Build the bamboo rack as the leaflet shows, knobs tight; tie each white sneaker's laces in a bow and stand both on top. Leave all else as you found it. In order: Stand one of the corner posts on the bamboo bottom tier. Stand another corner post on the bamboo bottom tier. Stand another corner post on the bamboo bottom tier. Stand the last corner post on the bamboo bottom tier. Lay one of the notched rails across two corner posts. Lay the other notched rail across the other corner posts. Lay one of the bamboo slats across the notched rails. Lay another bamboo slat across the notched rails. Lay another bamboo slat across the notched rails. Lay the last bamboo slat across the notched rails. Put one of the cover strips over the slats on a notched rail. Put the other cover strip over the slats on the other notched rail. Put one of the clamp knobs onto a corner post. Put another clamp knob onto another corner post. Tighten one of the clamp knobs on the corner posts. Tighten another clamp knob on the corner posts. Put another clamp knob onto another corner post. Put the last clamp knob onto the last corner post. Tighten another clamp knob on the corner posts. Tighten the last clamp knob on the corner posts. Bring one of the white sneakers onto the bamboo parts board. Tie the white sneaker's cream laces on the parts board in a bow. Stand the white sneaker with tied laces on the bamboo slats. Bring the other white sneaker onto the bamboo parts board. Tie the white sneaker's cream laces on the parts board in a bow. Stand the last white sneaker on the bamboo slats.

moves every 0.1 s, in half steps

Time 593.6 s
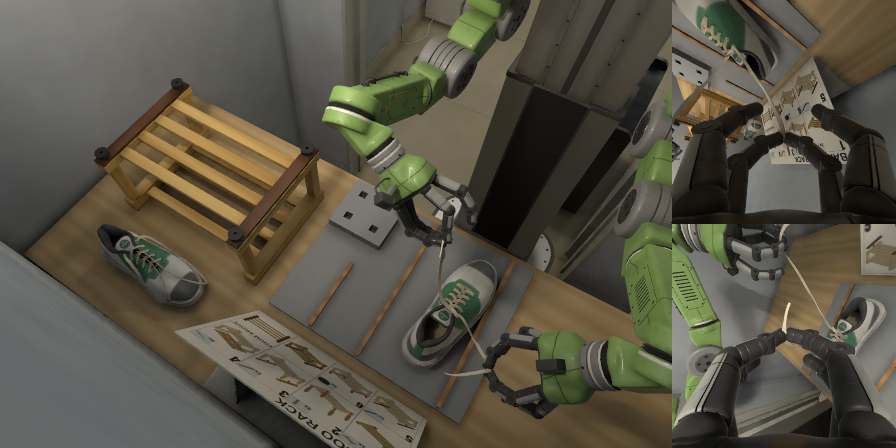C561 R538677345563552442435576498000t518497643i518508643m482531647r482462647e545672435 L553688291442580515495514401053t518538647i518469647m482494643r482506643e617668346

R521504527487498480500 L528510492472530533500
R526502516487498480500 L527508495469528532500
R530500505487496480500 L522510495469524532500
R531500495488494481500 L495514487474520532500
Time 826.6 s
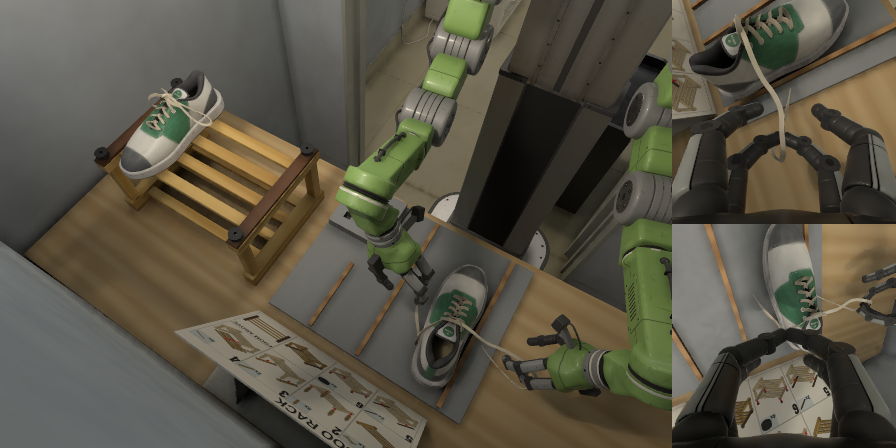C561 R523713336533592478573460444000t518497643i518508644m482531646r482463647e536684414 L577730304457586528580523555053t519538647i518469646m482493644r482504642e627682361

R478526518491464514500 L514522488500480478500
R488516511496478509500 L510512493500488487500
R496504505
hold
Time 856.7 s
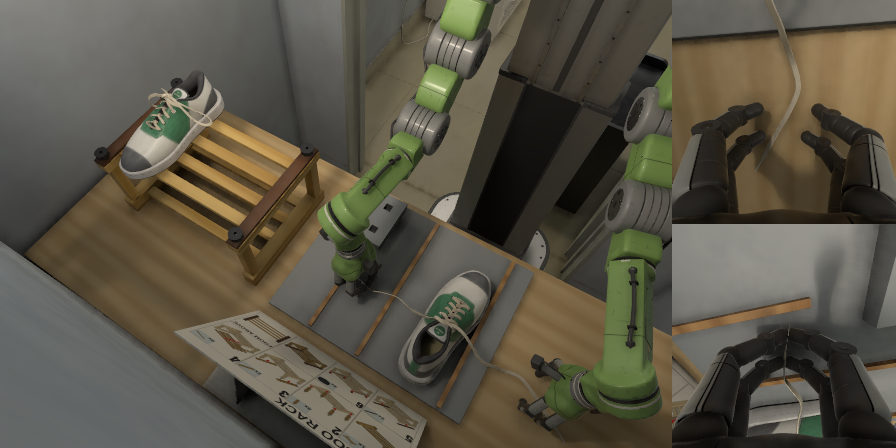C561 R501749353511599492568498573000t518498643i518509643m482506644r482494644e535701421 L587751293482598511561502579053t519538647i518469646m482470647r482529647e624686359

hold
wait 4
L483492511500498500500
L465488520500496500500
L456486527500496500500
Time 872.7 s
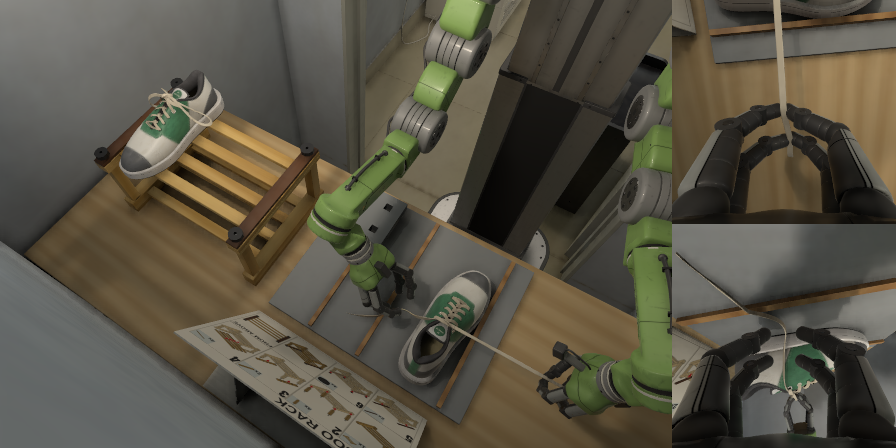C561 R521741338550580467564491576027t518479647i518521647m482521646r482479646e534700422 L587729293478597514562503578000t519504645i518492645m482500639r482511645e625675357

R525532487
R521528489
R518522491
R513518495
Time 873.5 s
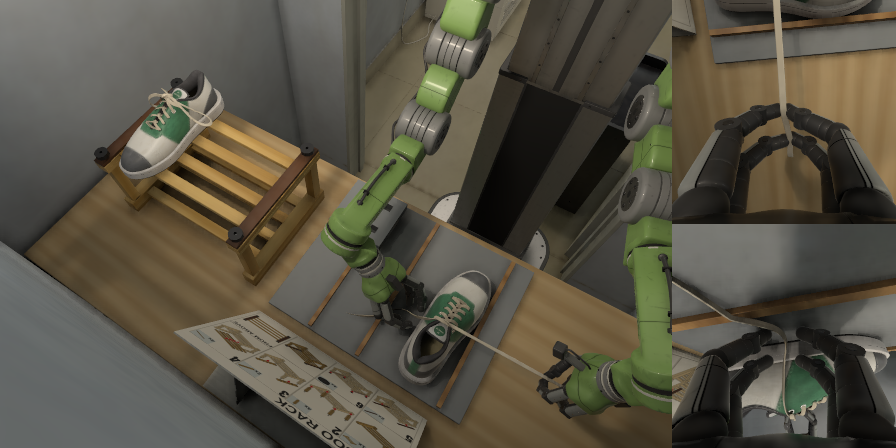C561 R526748335551579465564492576026t518479646i518521647m482521646r482479646e536701422 L587729293478597514562503578000t519504645i518492645m482500639r482511645e625675357

Rt501499501i500492500m500491501r500509501
R502504504t500508501i500487498m500488499r500512499
Rt500518498i500487497m500487498r500513498
Ri500487496m500488496r500513496
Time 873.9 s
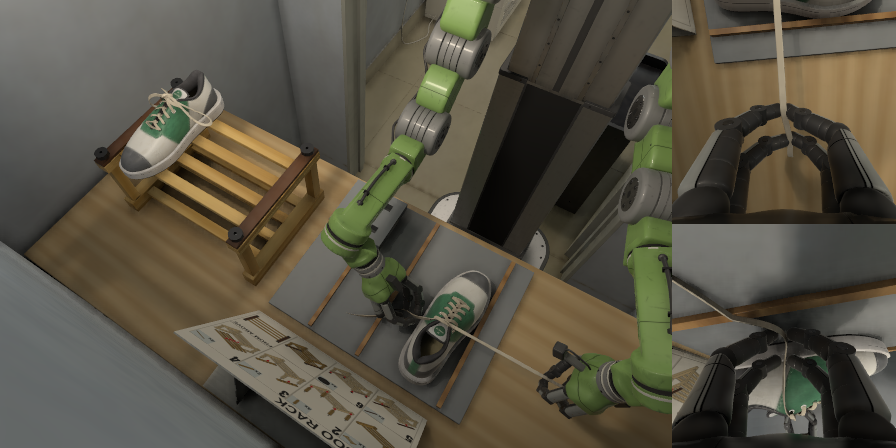C561 R526749335550579465564492576002t518491646i518509645m482509645r482491645e536701422 L587729293478597514562503578000t519504645i518492645m482500639r482511645e625675357

Rt500512497
Rt500507498
Rt500510497
Rt500511497
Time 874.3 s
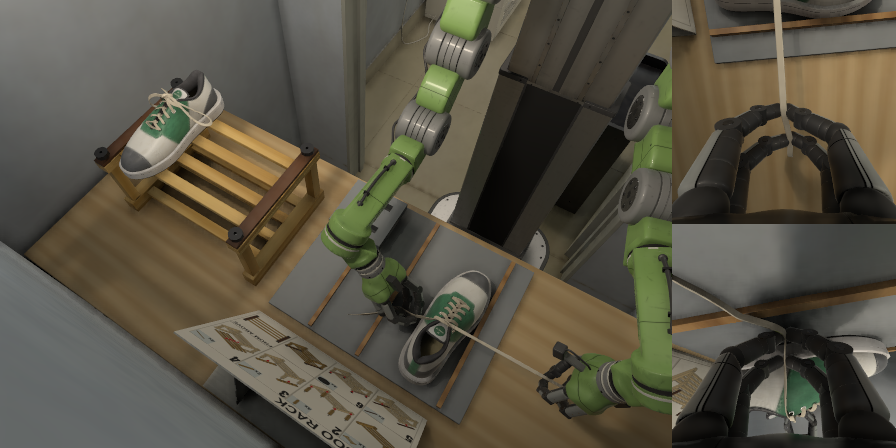C561 R526749335551579466564492576000t518497645i518508645m482508645r482492645e536701422 L587729293478597514562503578000t519504645i518492645m482500639r482511645e625675357

Rt500512496
Rt500512496
Rt500513495
hold
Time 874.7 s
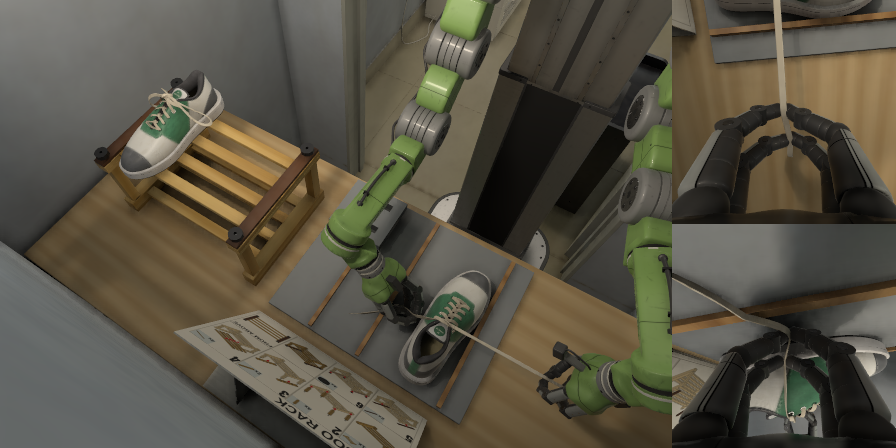C561 R526749335551579466564492576000t518502646i518512646m482508645r482492645e536701422 L587729293478597514562503578000t519504645i518492645m482500639r482511645e625675357

hold
R497492504503496510500
R494486505506494517500
R491482505507492523500
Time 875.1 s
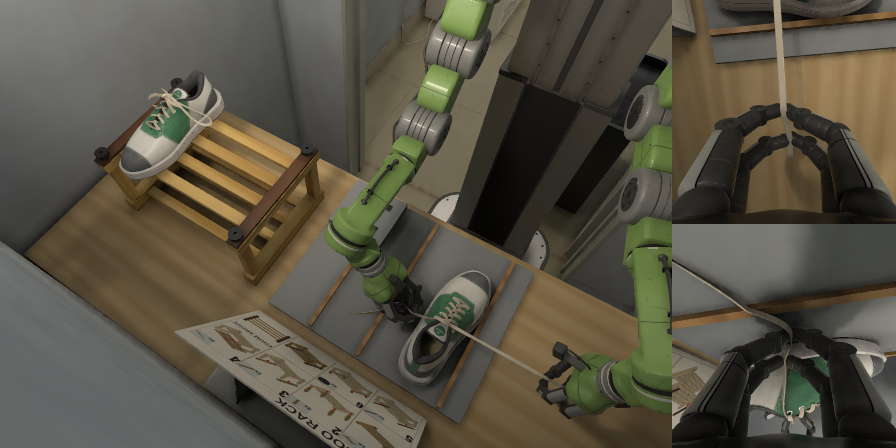C561 R525748336547583469563494577000t518503646i518513647m482508645r482492645e536701421 L587729293478597514562503578000t519504645i518492645m482500639r482511645e625675357

R491484505508492520500
R495488503505494513500
R499494503503498505500
hold
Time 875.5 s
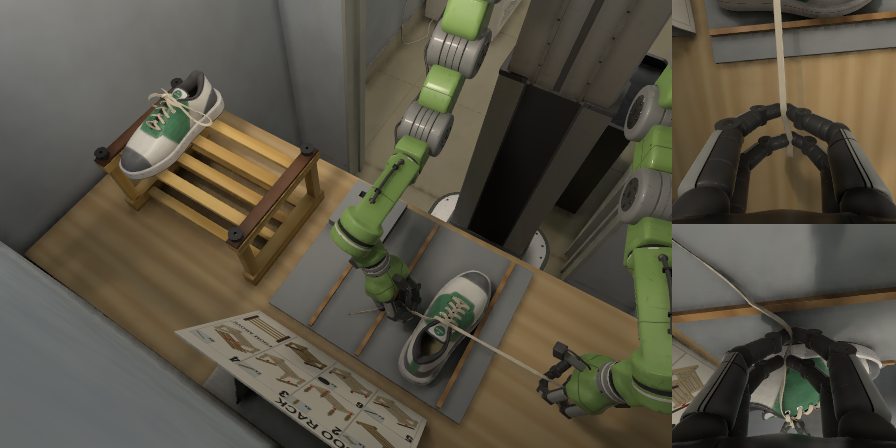C561 R524746336539588474560497580000t518503645i518513647m482508645r482492645e537700420 L587729293478597514562503578000t519504645i518492645m482500639r482511645e625675357

hold
Rm500510501r500490501
Rm500511501r500489501
Rm500511501r500488501
Rm500512501r500487501
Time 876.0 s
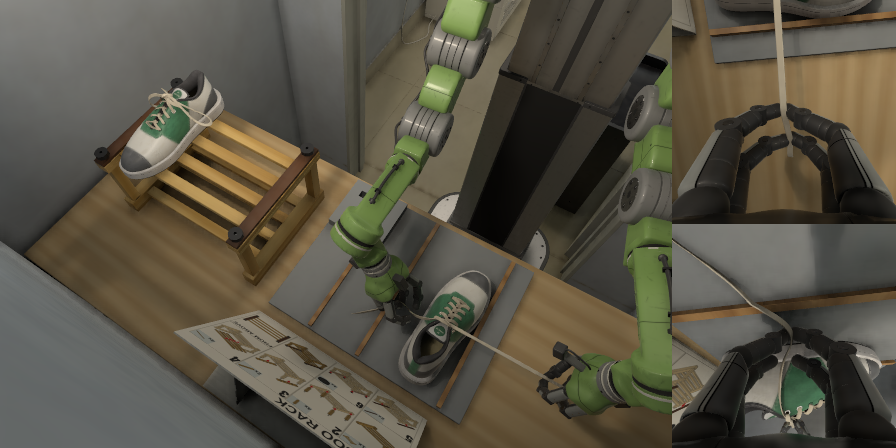C561 R524746336539588474560497580000t518503645i518513647m482518646r482483646e537700420 L587729293478597514562503578000t519504645i518492645m482500639r482511645e625675357

Rm500513501r500487501
Rr500487500
Rm500507500r500487500
hold
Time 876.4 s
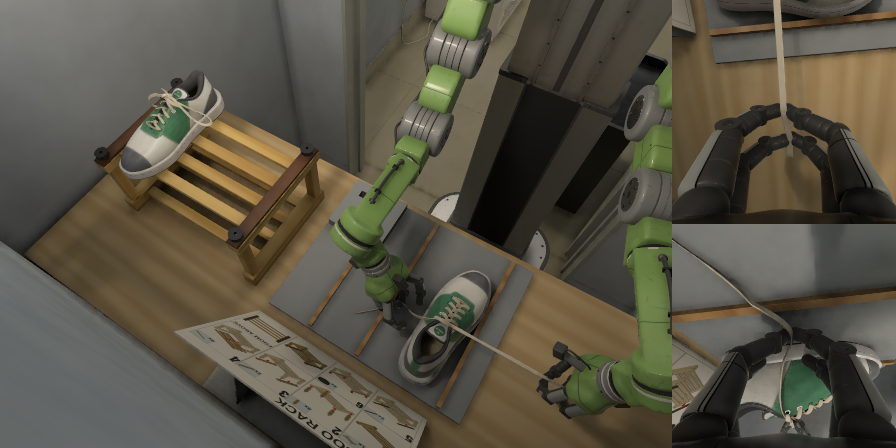C561 R524746336539588474560497580000t518503645i518513647m482530647r482468646e537700420 L587729293478597514562503578000t519504645i518492645m482500639r482511645e625675357

hold
R490500507503500505500
R482500514505498509500
R479500515506496511500
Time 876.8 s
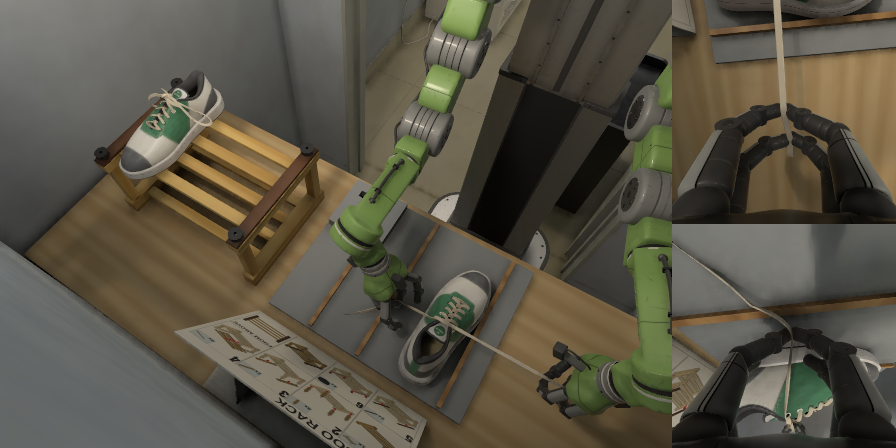C561 R522746337537590476560497580000t518503645i518514647m482531646r482463646e537699419 L587729293478597514562503578000t519504645i518492645m482500639r482511645e625675357

R479500515506496512500
R478500514506498512500
R478502514506498511500
R479504515506496511500
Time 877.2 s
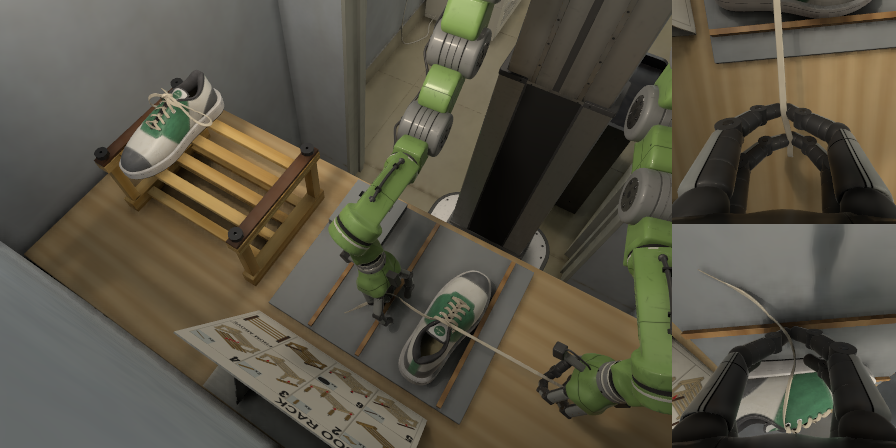C561 R517746340530594481559498581000t518503645i518514647m482531646r482463646e537699419 L587729293478597514562503578000t519504645i518492645m482500639r482511645e625675357

R479504515506496511500
R479504515503498510500
R479504515503498510500
R479504515505498509500
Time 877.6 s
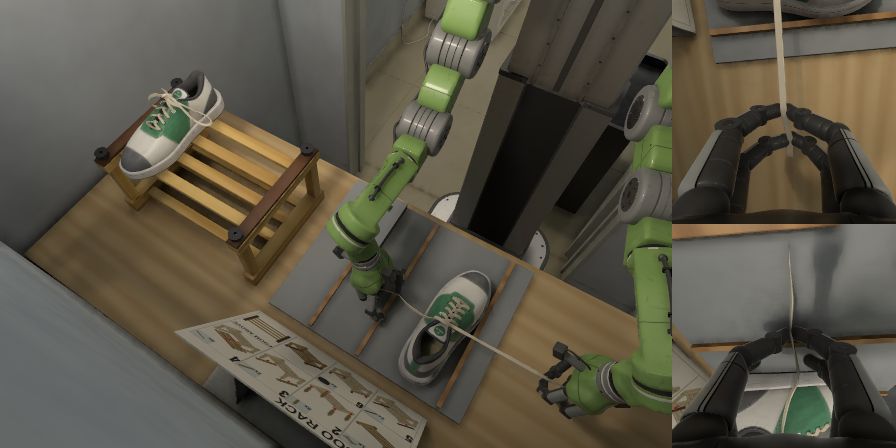C561 R512748343523596484557500582000t518503645i518514647m482531646r482463646e536699420 L587729293478597514562503578000t519504645i518492645m482500639r482511645e625675357

R478504514504498507500
R478504514504498507500
R479502515503498505500
R479502515503500505500
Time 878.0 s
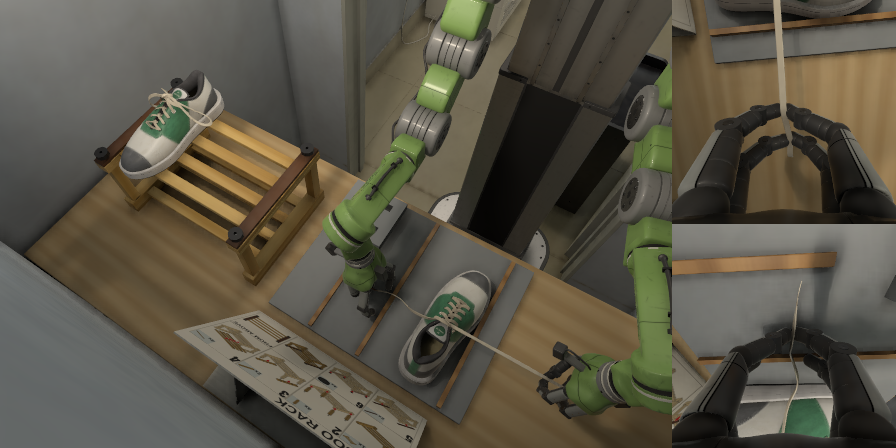C561 R508749346519597487555500583000t518503645i518514647m482531646r482463646e536699420 L587729293478597514562503578000t519504645i518492645m482500639r482511645e625675357

R480502513502500504500
R487500509
R496498505501500502500
hold
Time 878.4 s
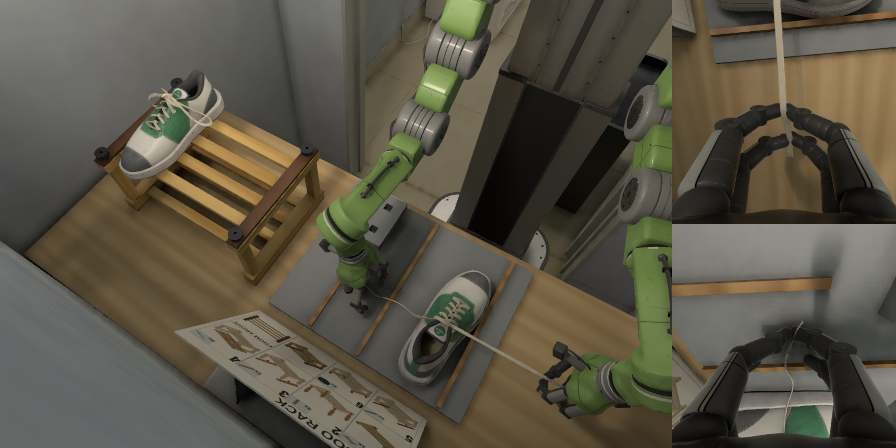C561 R504749348517598488556500583000t518503645i518514647m482531646r482463646e535699420 L587729293478597514562503578000t519504645i518492645m482500639r482511645e625675357

hold
hold
hold
R500500500502510499500
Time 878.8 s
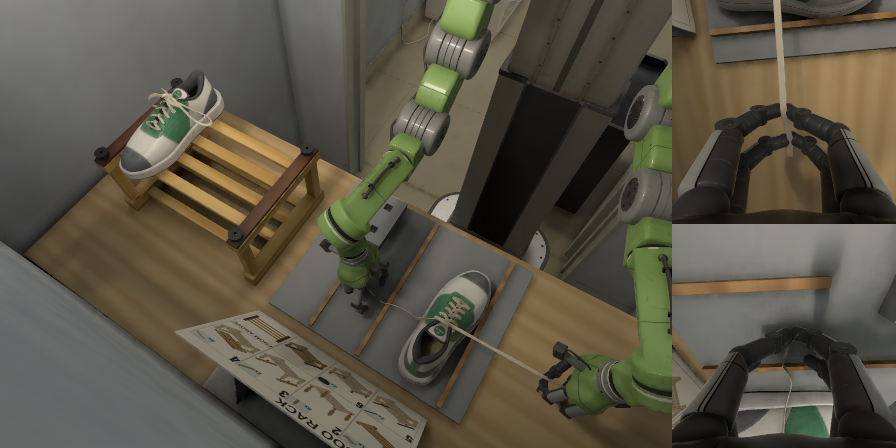C561 R505749348517598488556500583000t518503645i518514647m482531646r482463646e535699420 L587729293478597514562503578000t519504645i518492645m482500639r482511645e625675357

R500500496504520498500
R503500492504526500500
R503500492504526500500
R503500494506526499500
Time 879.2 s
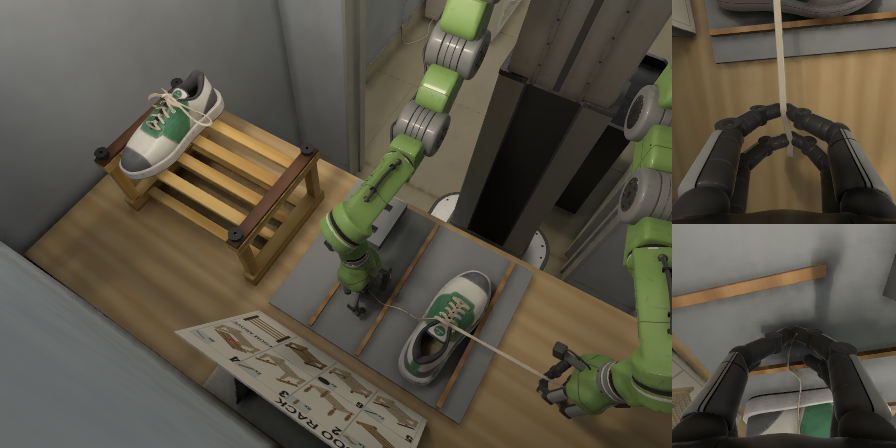C561 R505750346516598489569497573000t518503645i518514647m482531646r482463646e535698419 L587729293478597514562503578000t519504645i518492645m482500639r482511645e625675357

R502500495506526499500
R502500495506526499500
R502500495504524500500
R503500496
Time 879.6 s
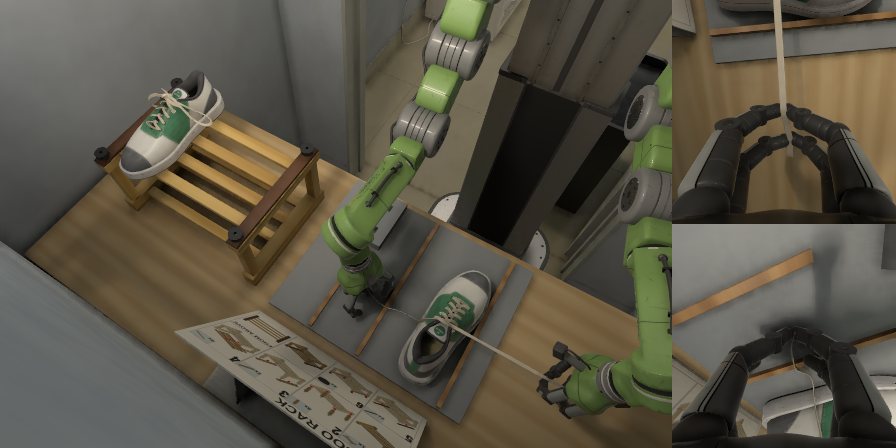C561 R505750345515598490581494558000t518503645i518514647m482531646r482463646e535697417 L587729293478597514562503578000t519504645i518492645m482500639r482511645e625675357

R502498499500504500500
R501498502
hold
hold
hold
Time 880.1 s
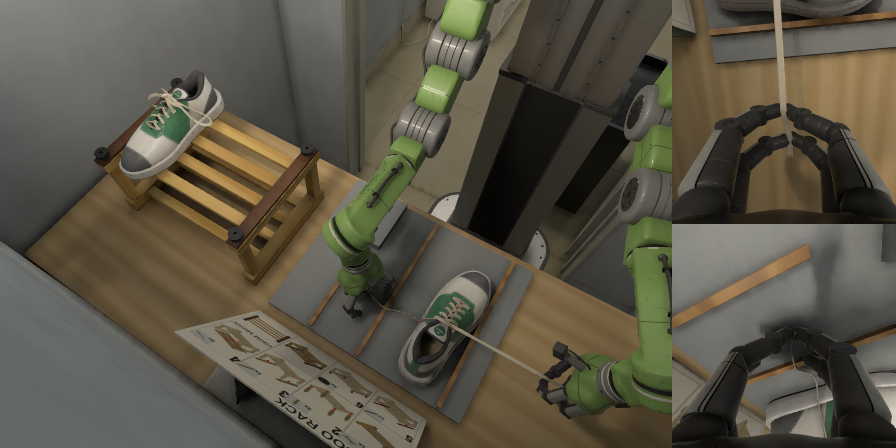C561 R505750344515598490582494557000t518503645i518514647m482531646r482463646e535697417 L587729293478597514562503578000t519504645i518492645m482500639r482511645e625675357

R504498500495494494500
R508496498486488487500
R510496497483486484500
R510496497483486484500
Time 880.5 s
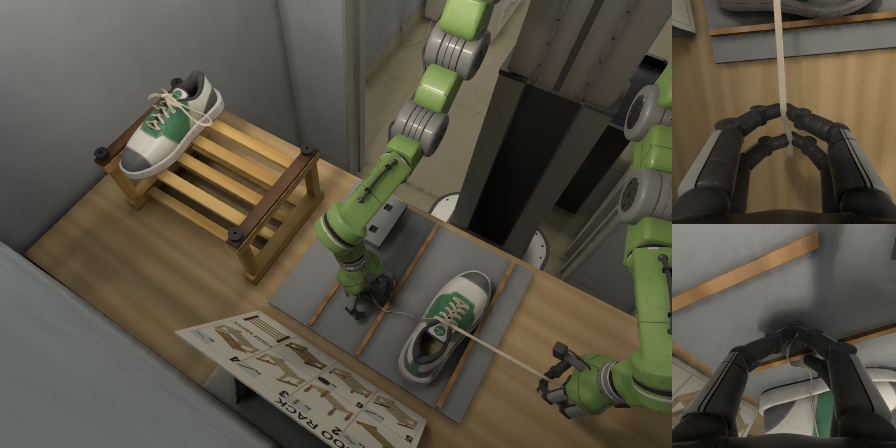C561 R507749343524596483577492564000t518503645i518514647m482531646r482463646e534698419 L587729293478597514562503578000t519504645i518492645m482500639r482511645e625675357

R512496496485484483500
R510496497485486485500
R505496497491492491500
R503498501495496496500
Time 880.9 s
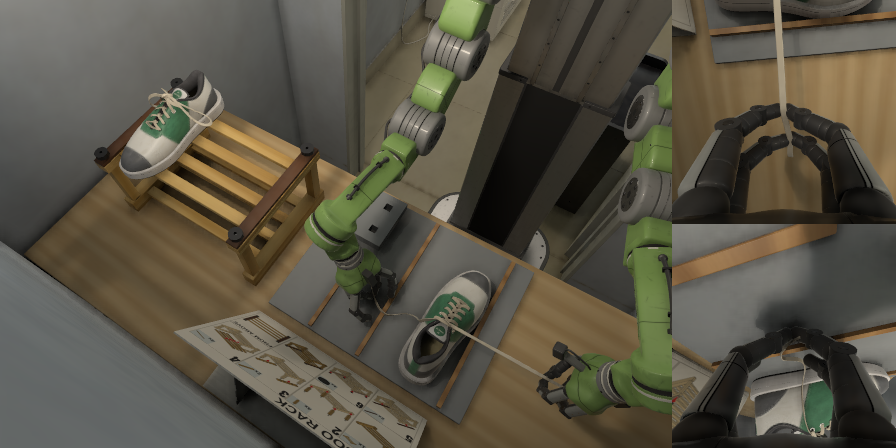C561 R509749342533591477570492571000t518503645i518514647m482531646r482463646e532698419 L587729293478597514562503578000t519504645i518492645m482500639r482511645e625675357

R501498502
hold
Rt501495499i500507499
Rt501488499
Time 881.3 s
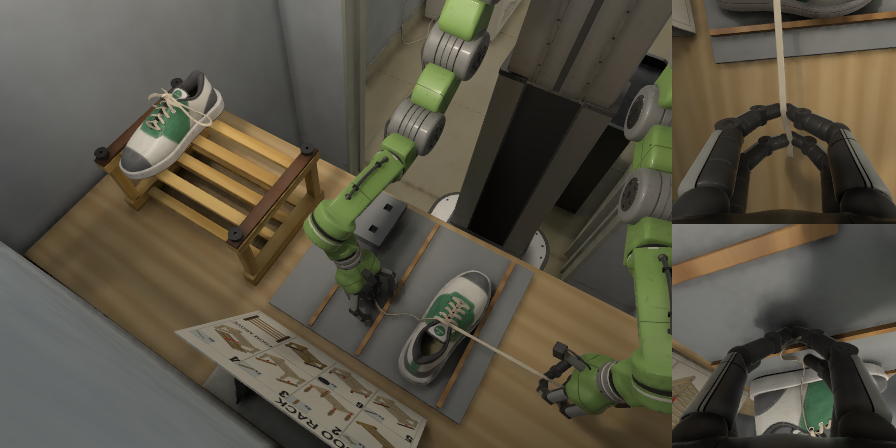C561 R509749342534591477570492571000t518501645i518516646m482531646r482463646e532698420 L587729293478597514562503578000t519504645i518492645m482500639r482511645e625675357

Rt501487500i500506500
Rt500483502
Rt500486502
hold
